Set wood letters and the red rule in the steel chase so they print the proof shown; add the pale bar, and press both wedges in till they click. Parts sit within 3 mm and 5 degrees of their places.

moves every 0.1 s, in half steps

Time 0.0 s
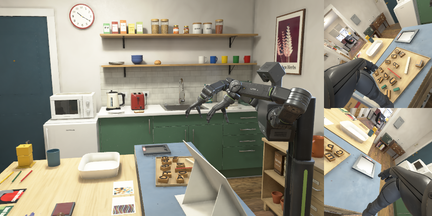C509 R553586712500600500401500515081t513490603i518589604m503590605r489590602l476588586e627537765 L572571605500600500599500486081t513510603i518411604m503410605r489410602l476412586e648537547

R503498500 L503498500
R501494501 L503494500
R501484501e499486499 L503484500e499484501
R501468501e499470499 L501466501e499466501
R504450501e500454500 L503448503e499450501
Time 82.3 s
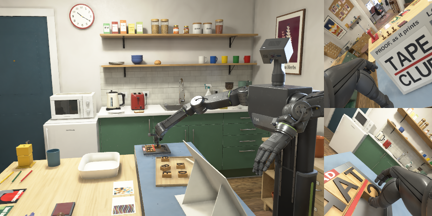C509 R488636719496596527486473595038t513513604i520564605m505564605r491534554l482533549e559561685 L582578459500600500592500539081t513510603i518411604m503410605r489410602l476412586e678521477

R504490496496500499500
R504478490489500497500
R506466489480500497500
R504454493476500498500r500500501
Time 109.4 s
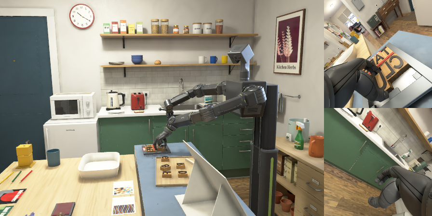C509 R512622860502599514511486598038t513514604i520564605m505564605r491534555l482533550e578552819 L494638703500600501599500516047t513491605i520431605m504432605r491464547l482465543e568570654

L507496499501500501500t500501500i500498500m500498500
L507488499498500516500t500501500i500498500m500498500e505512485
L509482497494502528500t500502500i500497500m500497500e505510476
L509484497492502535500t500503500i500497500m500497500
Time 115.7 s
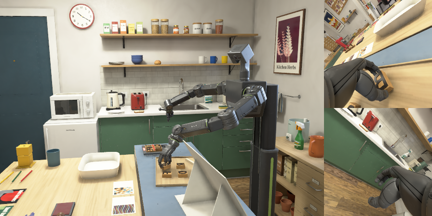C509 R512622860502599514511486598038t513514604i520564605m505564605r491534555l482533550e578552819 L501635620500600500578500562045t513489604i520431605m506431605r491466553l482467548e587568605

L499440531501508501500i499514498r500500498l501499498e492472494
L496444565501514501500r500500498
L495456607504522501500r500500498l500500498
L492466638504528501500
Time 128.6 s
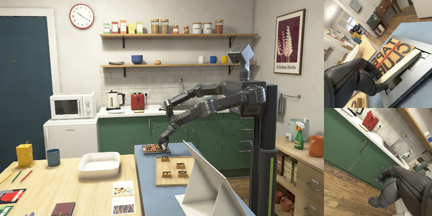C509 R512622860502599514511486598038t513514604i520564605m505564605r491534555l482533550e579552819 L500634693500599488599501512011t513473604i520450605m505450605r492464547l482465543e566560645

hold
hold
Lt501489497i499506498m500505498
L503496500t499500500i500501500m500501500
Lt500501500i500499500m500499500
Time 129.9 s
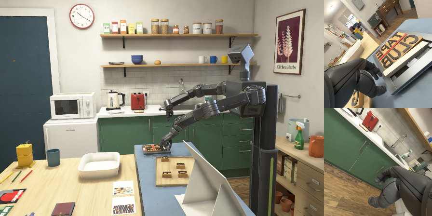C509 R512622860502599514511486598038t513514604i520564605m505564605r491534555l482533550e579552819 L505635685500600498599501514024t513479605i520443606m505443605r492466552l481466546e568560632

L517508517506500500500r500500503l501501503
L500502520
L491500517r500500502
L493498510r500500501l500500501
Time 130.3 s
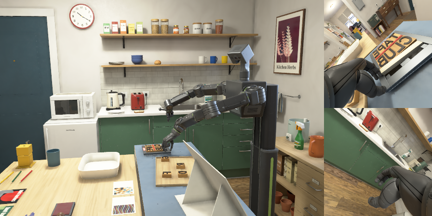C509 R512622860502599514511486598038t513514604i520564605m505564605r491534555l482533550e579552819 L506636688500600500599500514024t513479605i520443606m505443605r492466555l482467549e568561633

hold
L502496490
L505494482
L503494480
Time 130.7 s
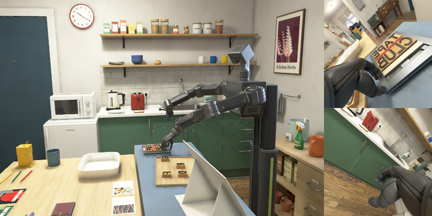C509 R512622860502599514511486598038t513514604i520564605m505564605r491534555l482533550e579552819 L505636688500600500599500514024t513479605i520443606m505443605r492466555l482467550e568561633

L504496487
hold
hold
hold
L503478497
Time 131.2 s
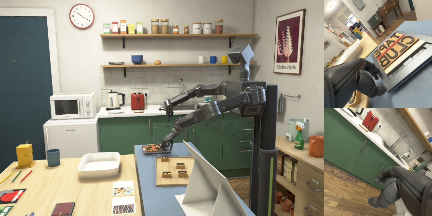C509 R512622860502599514511486598038t513514604i520564605m505564605r491534555l482533550e579552819 L506636686500600500599500514024t513479605i520443606m505443605r492466555l482467550e569561632

L503458492e496474493
L511446468500502500500e504460466
L521448435500506500500
L532458395500510500500
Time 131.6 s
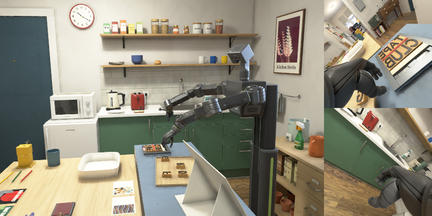C509 R512622860502599514511486598038t513514604i520564605m505564605r491534555l482533550e578552819 L507629682500600500599500513024t513479605i520443606m505443605r492466555l482467550e570556626

L541468364500514500500e558464378
L546478345501516499500e575464370
L548482340500516497500e587464374
L550486338500516497500e597472385
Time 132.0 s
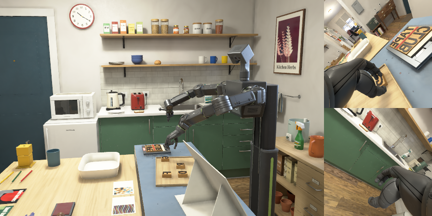C509 R512622860502599514511486598038t513514604i520564605m505564605r491534555l482533550e579552819 L513625660499600500600501505024t513479605i520443606m505443605r492466555l482467550e580550606

L550490338499516499500e601474397
L550494338500518500500e602474410
L550500338500518500500
L550502338501516499500
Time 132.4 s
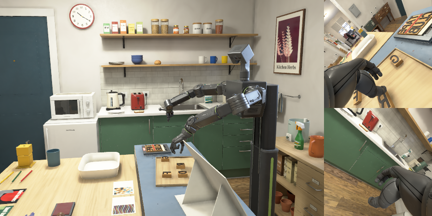C509 R512622860502599514511486598038t513514604i520564605m505564605r491534555l482533550e579552819 L521624634500600500600500495024t513479605i520443606m505443605r492466555l482467550e597546590

L550508338501516499500
L550512338500516500500e591500457
L549518337500516500500e586508465
L547520338500516500500e570516475
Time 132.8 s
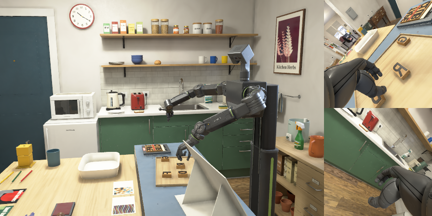C509 R512622860502599514511486598038t513514604i520564605m505564605r491534555l482533550e578552819 L529625608500600501599500486024t513479605i520443606m505443605r492466555l482467550e613545582

L547522341499516501500
L542520359499514501500
L535518383499512501500
L523510425
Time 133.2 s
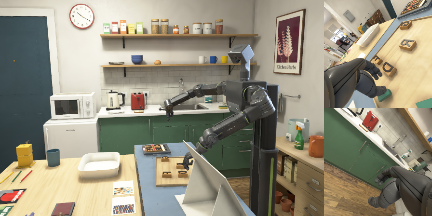C509 R512622860502599514511486598038t513514604i520564605m505564605r491534555l482533550e578552819 L535629584500600500598500479024t513479605i520443606m505443605r492466555l482467550e622548579

L513504462
hold
L503500497
hold
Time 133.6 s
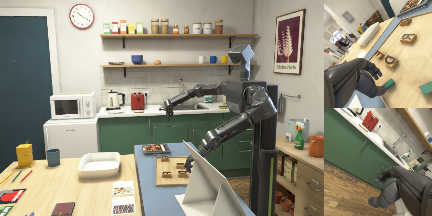C509 R512622860502599514511486598038t513514604i520564605m505564605r491534555l482533550e578552819 L537630579500600500597500477024t513479605i520443606m505443605r492466555l482467550e623550579

hold
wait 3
L503500503
hold
hold
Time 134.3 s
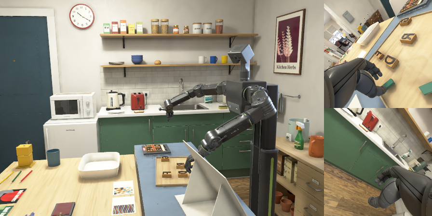C509 R512622860502599514511486598038t513514604i520564605m505564605r491534555l482533550e578552819 L537630579500600500597500477024t513479605i520443606m505443605r492466555l482467550e623550579

hold
L501518501
L501538501
L501548501
L501546501
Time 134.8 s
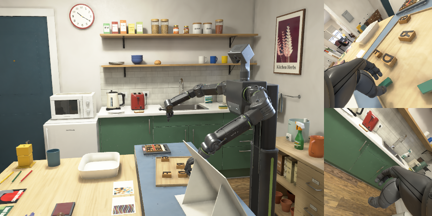C509 R512622860502599514511486598038t513514604i520564605m505564605r491534555l482533550e578552819 L537635580500600500597500477024t513479605i520443606m505443605r492466555l482467550e621552580

L503530500
hold
hold
hold
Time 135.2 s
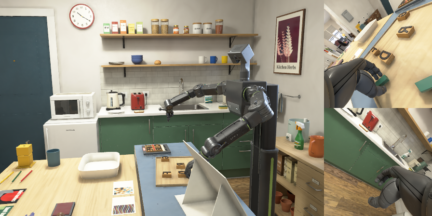C509 R512622860502599514511486598038t513514604i520564605m505564605r491534555l482533550e578552819 L537638580500600500597500477024t513479605i520443606m505443605r492466555l482467550e620554580

hold
L501500501t500494500i500506500m500505500
L500502500
Li500506500m500505500
Lt500495500i500506500m500505500
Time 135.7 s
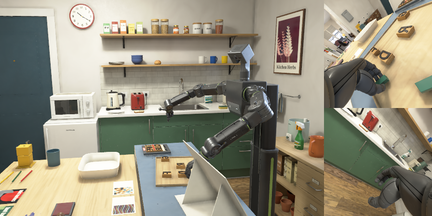C509 R512622860502599514511486598038t513514604i520564605m505564605r491534555l482533550e578552819 L536639580500600500597500477014t513474605i520448606m505447605r492466555l482467550e620554580

L503498500t500495500m500505500
L503496500t500492497i499504498m500503498
L503490500t501484494i498507497m500505497r500500498l500500498
L503480500t502479491i498510495m500508495l501500498
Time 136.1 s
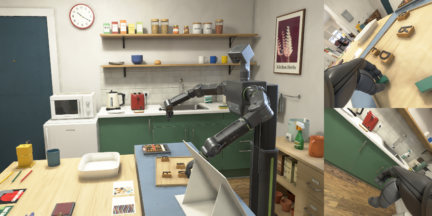C509 R512622860502599514511486598038t513514604i520564605m505564605r491534555l482533550e578552819 L537639580500600500597500477010t512472604i520450605m505449605r492466555l482467549e620554580

L503462500r500500497
L501446504t503479491i498512495m499510495l501499498
L494442531r500500498e506468494
L485448565503496500500r500500498l500500498e496464499
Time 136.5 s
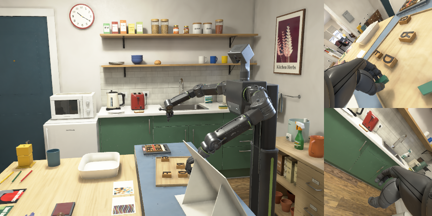C509 R512622860502599514511486598038t513514604i520564605m505564605r491534555l482533550e578552819 L536632580500600500597500477008t512471604i520450605m505449605r492466552l483467547e623550579

L474460608504492499500e472468505
L466470638504488499500r500500498l500500498e460480511
L462478656504488499500
L460482663506486500500r500500498l500499498
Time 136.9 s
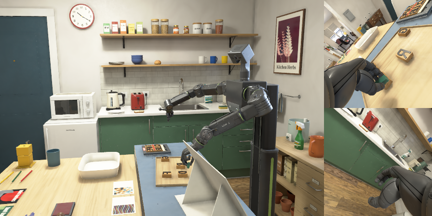C509 R512622860502599514511486598038t513514604i520564605m505564605r491534555l482533550e578552819 L531626600501600502598499482008t512471604i520450605m505449605r492466550l482467545e618546580

L459484665507486502500
L460486666507486502500
L459488665507486502500r500499499l500499499e407516548
L459492665507486502500
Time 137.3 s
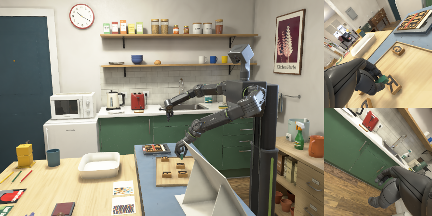C509 R512622860502599514511486598038t513514604i520564605m505564605r491534555l482533550e578552819 L524624627501600505599500489008t512471604i520450605m505449605r492466549l482466543e605548586

L459494665507486502500
L461498665506486500500
L461500665506486500500r499499499e401528590
L461504665506488500500e402532606
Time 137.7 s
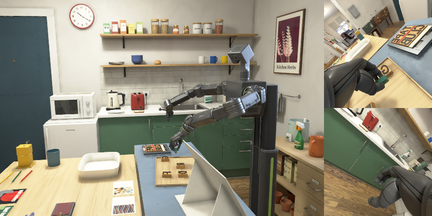C509 R512622860502599514511486598038t513514604i520564605m505564605r491534555l482533550e578552819 L517624654501600508600500497008t512471604i520450605m505449605r492465548l482465543e589553597

L461508665507488502500e407534617
L461510665507486502500e415534626
L461514662507486502500e424536637
L460514663507486502500e435536646
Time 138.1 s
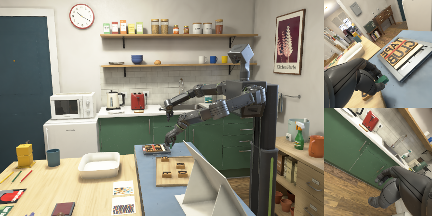C509 R512622860502599514511486598038t513514604i520564605m505564605r491534555l482533550e579552819 L510626681500599511600499504008t512471604i520450605m505449605r491465547l482465543e575558617

L461516662506488503500e447536653
L463518661506488503500e460538663
L467516642506488503500e476530651
L474514617506490503500e489534633
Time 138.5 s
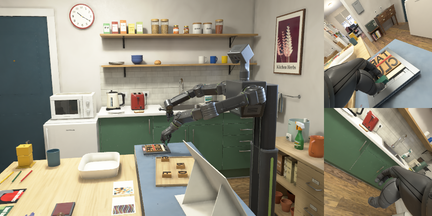C509 R512622860502599514511486598038t513514604i520564605m505564605r491534555l482533550e579552819 L503629707499599514599499511008t512471604i520450605m505449605r491465547l482465543e567563641

L484508573
L492504535
hold
hold
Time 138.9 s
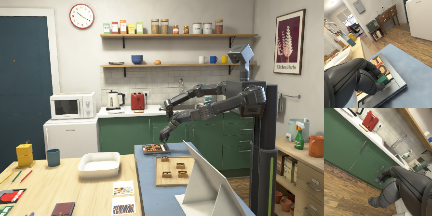C509 R512622860502599514511486598038t513514604i520564605m505564605r491534555l482533550e579552819 L501630717498599516599500514008t512471604i520450605m505449605r491465547l482465543e567566652

hold
hold
hold
hold
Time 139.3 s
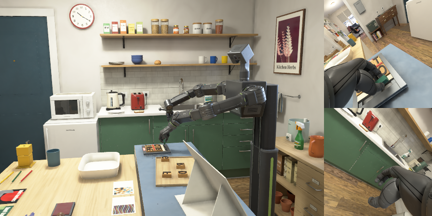C509 R512622860502599514511486598038t513514604i520564605m505564605r491534555l482533550e579552819 L501630717498599516599500514008t512471604i520450605m505449605r491465547l482465543e567566652

L503496494
hold
hold
L503498497
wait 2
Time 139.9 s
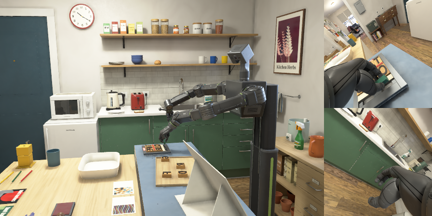C509 R512622860502599514511486598038t513514604i520564605m505564605r491534555l482533550e579552819 L501630716498599516599500514008t512471604i520450605m505449605r491465547l482465543e567566651

L501516499501498499500e505524514
L501532499504496499500e512540516
L503538500e515544516
L504530499e512536513
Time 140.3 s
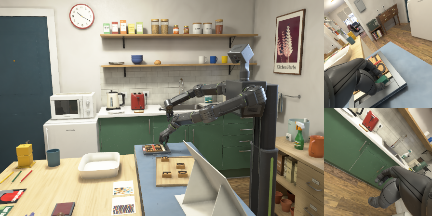C509 R512622860502599514511486598038t513514604i520564605m505564605r491534555l482533550e579552819 L501634717498598517599499516008t512471604i520450605m505449605r491465547l482465543e568570652

L504516496e510524504
L504506490e507520499
L504502490499500501500t504479492r500499499
L503500494494500500500
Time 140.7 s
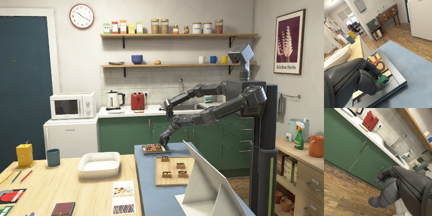C509 R512622860502599514511486598038t513514604i520564605m505564605r491534555l482533550e579552819 L501636716498599517599499516008t513471604i520450605m505449604r491464547l482465543e570574652

L503502500489500500500
L501500504482500498500
L501500507477500497500
L501500507477500497500
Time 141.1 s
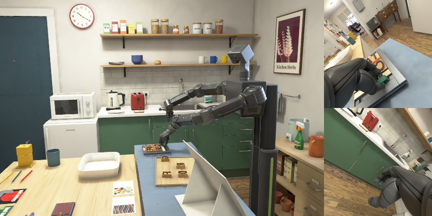C509 R512622860502599514511486598038t513514604i520564605m505564605r491534555l482533550e579552819 L501636716499600507599500516008t513471604i520450605m505450604r491464547l482465543e570573656

L503498506484498498500
hold
hold
hold
Lt502484494i498509497m500507497
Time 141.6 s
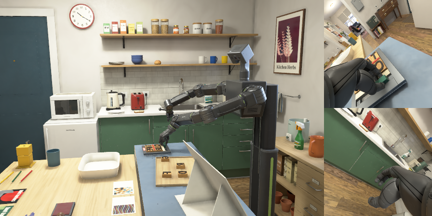C509 R512622860502599514511486598038t513514604i520564605m505564605r491534555l482533550e579552819 L501636717500600502599500516008t513471604i520450605m505450604r491464547l482465543e569572661

Lt501494498i499503499m500502499
Lt500501500i500499500m500499500
Lt500501500i500499500m500499500
Lt500502500i500498500m500498500
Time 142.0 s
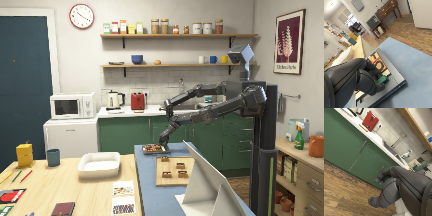C509 R512622860502599514511486598038t513514604i520564605m505564605r491534555l482533550e579552819 L501636717500600502599500516012t513473605i520449605m505448605r491464547l482465543e569572661

Lt500502500i500498500m500498500
Lt500504500i500496500m500496500
Lm500498500r500501501l500500501
Lr500501503l500500502
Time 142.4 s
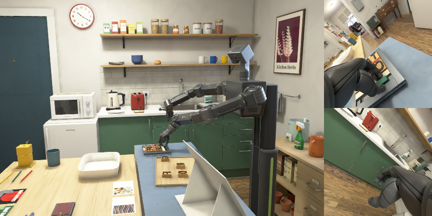C509 R512622860502599514511486598038t513514604i520564605m505564605r491534555l482533550e579552819 L501636717500600502599500516019t513476605i520445605m505445605r491464547l482465543e569572661

Lr500501503l500501502
Lm500499500r500501506l500502504
Ll500501502
L503494497499502499500r500500503l500500502
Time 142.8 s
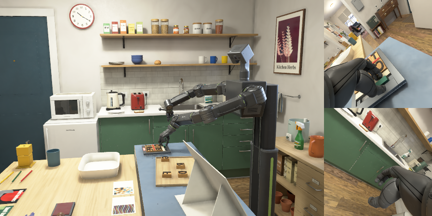C509 R512622860502599514511486598038t513514604i520564605m505564605r491534555l482533550e579552819 L501636717500600502599500516020t513477604i520444605m505444605r492466553l482467546e569572661

L503486497497502500500r500500502l501500501
L506476497494504500500
L518478499l500500501
L528486501r500500501l500500501
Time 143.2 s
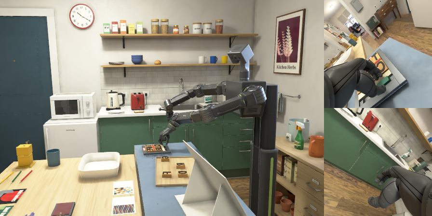C509 R512622860502599514511486598038t513514604i520564605m505564605r491534555l482533550e579552819 L501634717500600500599500515021t513477604i520444605m505444605r492466555l482467548e569571660

L528496501l500500501
Ll500500501
Ll500500501
Ll500500501
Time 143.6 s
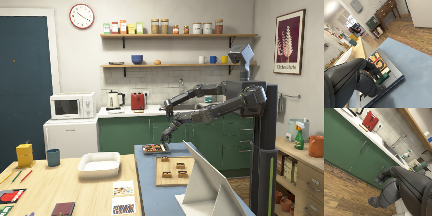C509 R512622860502599514511486598038t513514604i520564605m505564605r491534555l482533550e579552819 L504634717500600499599500515021t513477604i520444605m505444605r492466555l482467549e569572658

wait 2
L501506499l501500501
L501514499
L501520499
L501522499
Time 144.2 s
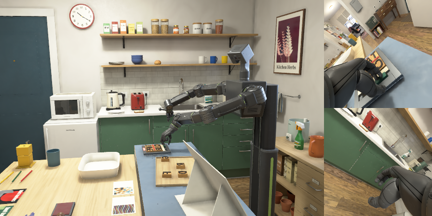C509 R512622860502599514511486598038t513514604i520564605m505564605r491534555l482533550e579552819 L504635717500600500599500515020t513477604i520445605m505444605r492466555l482467550e569572659

L503524497e510520513
L504528499m501500501e512524513
L506528497i500498501
L506524497
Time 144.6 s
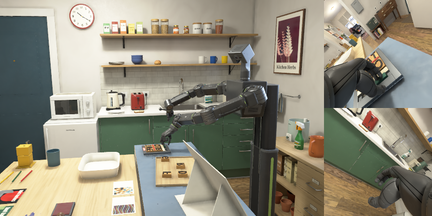C509 R512622860502599514511486598038t513514604i520564605m505564605r491534555l482533550e578552819 L504636717498600500599502515020t513477604i520445604m505445604r492466555l482467550e570574659

L506506497
L506488497m501498502
L506484497i500497502
hold
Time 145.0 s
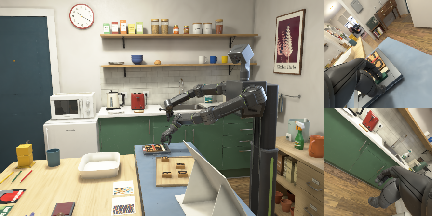C509 R512623860502599514511486598038t513514604i520564605m505564605r491534555l482533550e578552819 L504635717499600499599501514021t513477604i520443606m506443606r492466555l482467550e570574658

L503488497501500499500i500500499
Li500502499m499501499
hold
hold
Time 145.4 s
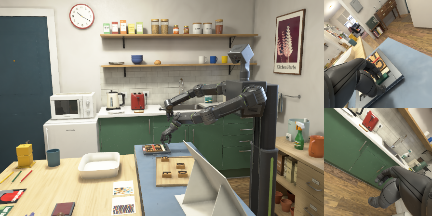C509 R512622860502599514511486598038t513514604i520564605m505564605r491534555l482533550e579552819 L504634717500600500599500515021t513477604i520444605m505444605r492466555l482467550e570574658

L501484499t500502500i500499500m500498500
L504470493m500498500
L516460471500504500500
L528458440500508500500i500499500
